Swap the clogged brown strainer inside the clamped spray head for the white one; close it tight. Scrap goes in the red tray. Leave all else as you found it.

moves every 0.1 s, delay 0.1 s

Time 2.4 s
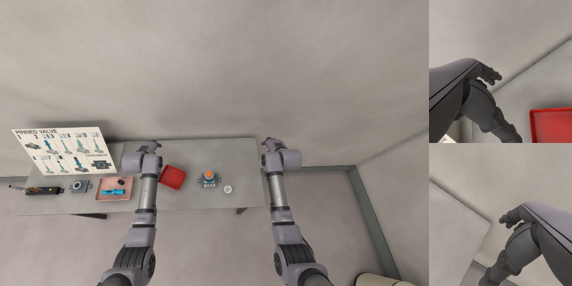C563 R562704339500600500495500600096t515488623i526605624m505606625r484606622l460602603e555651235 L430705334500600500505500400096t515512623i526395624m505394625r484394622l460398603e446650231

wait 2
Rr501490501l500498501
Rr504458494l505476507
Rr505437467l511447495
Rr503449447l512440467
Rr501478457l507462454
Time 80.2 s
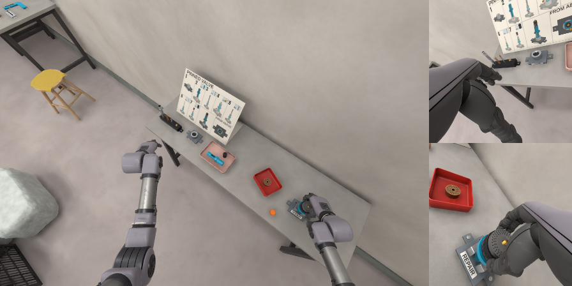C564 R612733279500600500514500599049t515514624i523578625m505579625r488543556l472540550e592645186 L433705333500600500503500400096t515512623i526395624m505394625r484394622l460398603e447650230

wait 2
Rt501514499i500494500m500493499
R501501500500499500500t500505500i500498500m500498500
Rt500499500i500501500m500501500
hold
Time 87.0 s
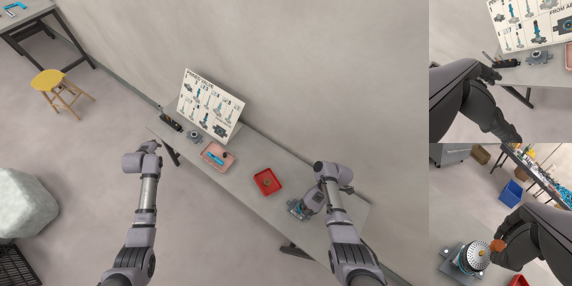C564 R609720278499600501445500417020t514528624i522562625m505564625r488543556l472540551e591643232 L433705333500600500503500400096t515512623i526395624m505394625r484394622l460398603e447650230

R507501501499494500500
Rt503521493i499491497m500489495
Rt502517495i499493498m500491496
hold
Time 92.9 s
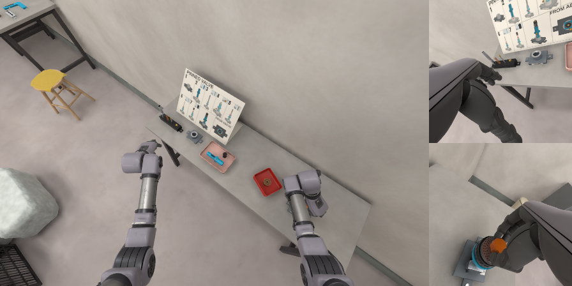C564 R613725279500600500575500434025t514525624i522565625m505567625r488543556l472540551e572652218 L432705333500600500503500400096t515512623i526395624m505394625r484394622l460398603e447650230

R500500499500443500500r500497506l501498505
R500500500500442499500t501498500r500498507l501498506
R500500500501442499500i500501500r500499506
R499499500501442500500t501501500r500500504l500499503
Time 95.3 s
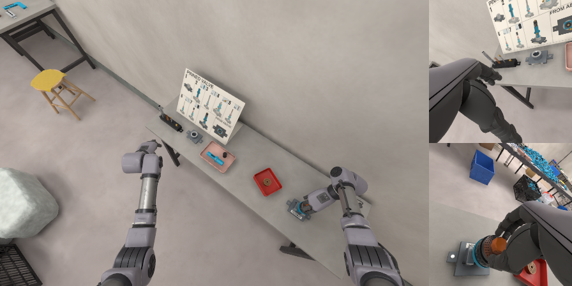C564 R613725278500600502417501444036t515521624i523572625m505572625r489540566l473538559e597640233 L433705333500600500503500400096t515512623i526395624m505394625r484394622l460398603e447650230

R499498500498467499500
R500499500
hold
R500500500500500500500
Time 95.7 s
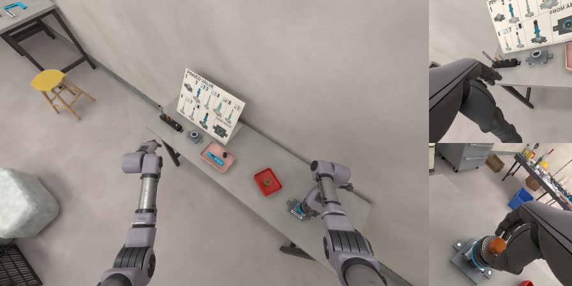C564 R613725278500600500454500411036t515521624i523572625m505572625r489540566l473538559e588641240 L433705333500600500503500400096t515512623i526395624m505394625r484394622l460398603e447650230

hold
hold
Rt500501500i500498500m500498500
R500500499500501500500t500505500i500495500m500495500
Rt500508500i499495500m500492500
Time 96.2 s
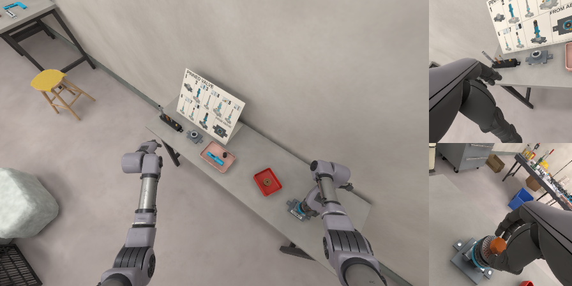C564 R613725278500600500454500411034t515522624i523571625m505571625r489540566l473538559e588641240 L433705333500600500503500400096t515512623i526395624m505394625r484394622l460398603e447650230

Rt500509500i500495500m500495500
Rt500498500i500495500m500495500
R500500500500503500500t500500499i500498500m500499500
R500500500500514500500t501510498i500497499m500495498r500500499l500500499
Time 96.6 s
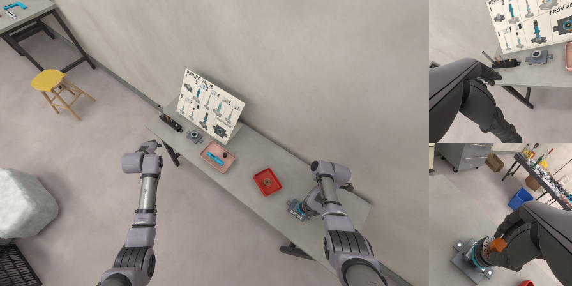C564 R613725278500600500452500412025t515524624i522565625m505565626r489540566l473538559e589641239 L432705333500600500503500400096t515512623i526395624m505394625r484394622l460398603e447650230

R500500501500527500500t502522494i500494497m500492496r500500497l500500497
R500500500500541500500t503527491i499490496m500489495
R500500499500552500500i499489496m500488495r500500497
R499500499500558501500t503524492i499488497r500500497l500500498
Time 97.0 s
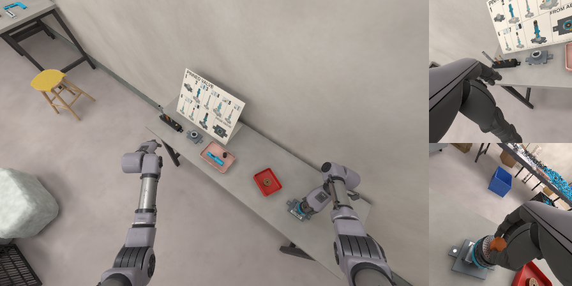C564 R613725278501600500420501440021t515528624i522565625m505565625r489540563l473538557e594640236 L433705333500600500503500400096t515512623i526395624m505394625r484394622l460398603e447650230

R499500499501559501500l500500498
R499500500501558501500r500500497l500500498
R499500500501559501500l500501498
R499500501501559501500r500501497l500501498
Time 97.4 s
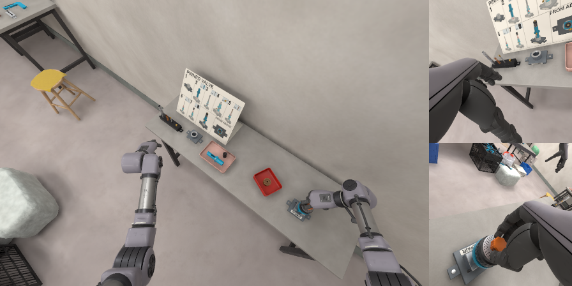C564 R613725278501600499402501518021t515528624i522565625m505565625r489541560l473538554e607638216 L433705333500600500503500400096t515512623i526395624m505394625r484394622l460398603e447650230

R499500501501558500500
R499500501501554500500r500501498l500501498
R500500501502549500500
R500500501502547499500
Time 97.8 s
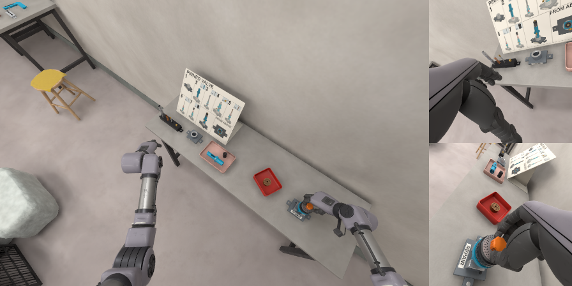C564 R612725278500600498444501583021t515528624i522565625m505565625r488542557l473539552e611636195 L433705333500600500503500400096t515512623i526395624m505394625r484394622l460398603e447650230

R500500501501544499500r500501499l500501499
R500499501501544499500
R500499502501544499500
R500500502501544499500
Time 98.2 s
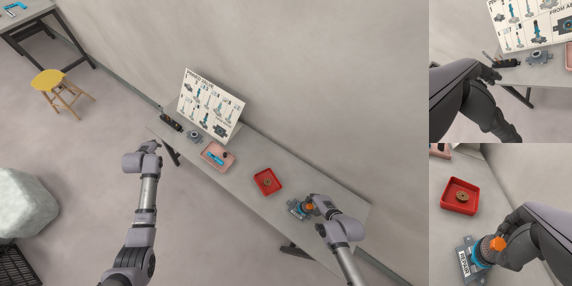C564 R612725278500600499512501599021t515528624i522565625m505564625r488543556l472540551e597642182 L432705333500600500503500400096t515512623i526395624m505394625r484394622l460398603e447650230

R500500502501546499500
R501500502500551499500
R501500502500556500500
R502500502500559499500
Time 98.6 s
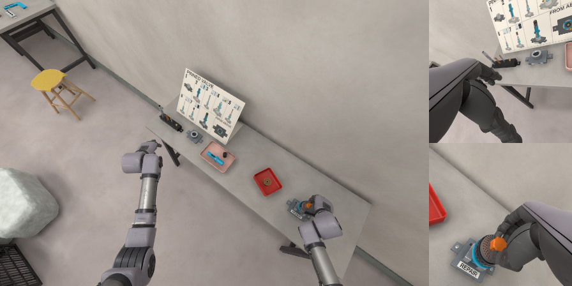C564 R612725279499600500567501574021t515528624i522565625m505564625r488543556l472540551e586647184 L432705333500600500503500400096t515512623i526395624m505394625r484394622l460398603e447650230

R502500501500559499500
R502500501499558499500
R502500501499558500500
R502500500499559500500
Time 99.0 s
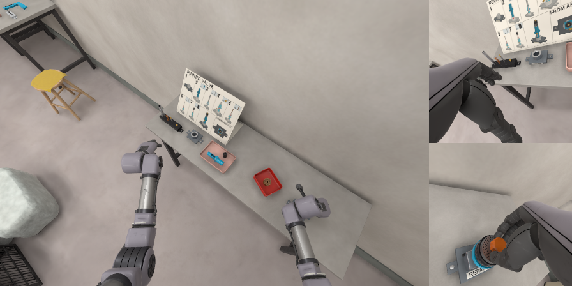C564 R613725279500600501600501490021t514528624i522564625m505564625r488543556l472540551e572653204 L432705333500600500503500400096t515512623i526395624m505394625r484394622l460398603e447650230

R502500499499559500500
R502500499499558500500
R501500499498552501500
R501499499498531501500
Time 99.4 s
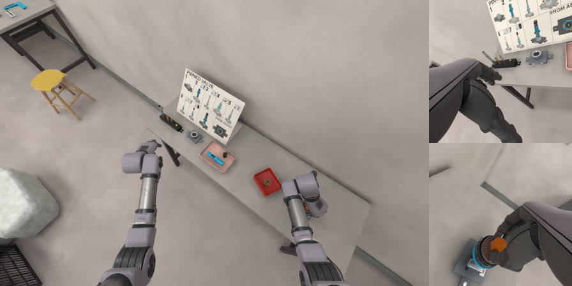C564 R613725279501600502569501427021t514528624i522563625m505564625r488543556l472540551e573652220 L432705333500600500503500400096t515512623i526395624m505394625r484394622l460398603e447650230

hold
Rt505524492i499491497
Rt504523492m500489496
Rt503516495i500494498m500493497
